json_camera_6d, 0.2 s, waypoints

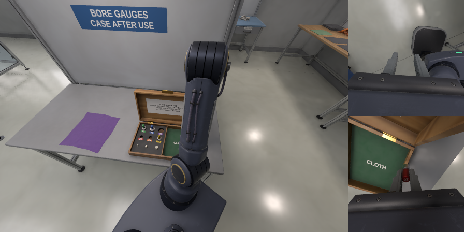R 144 57 776, 0 62 78, 94 -27 21, 15. L -438 419 223, 0 62 78, 63 -60 48, 36. Base. Head -51 51. Camera 789, 0 -62 -78
{"right": {"position": [0.144, 0.057, 0.776], "rotation": [-0.347, -0.734, 0.583, 0.938, -0.275, 0.213], "gripper": 0.015}, "left": {"position": [-0.438, 0.419, 0.223], "rotation": [-0.773, -0.496, 0.396, 0.635, -0.603, 0.483], "gripper": 0.036}, "base": [0.000, 0.000, 0.000], "head": [-0.889, 0.896]}

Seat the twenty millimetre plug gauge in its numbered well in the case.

{"right": {"position": [0.047, 0.069, 0.764], "rotation": [-0.342, -0.739, 0.581, 0.940, -0.267, 0.214], "gripper": 0.000}, "left": {"position": [-0.438, 0.418, 0.224], "rotation": [-0.776, -0.492, 0.394, 0.631, -0.606, 0.484], "gripper": 0.036}, "base": [0.000, 0.000, 0.000], "head": [-0.879, 0.894]}
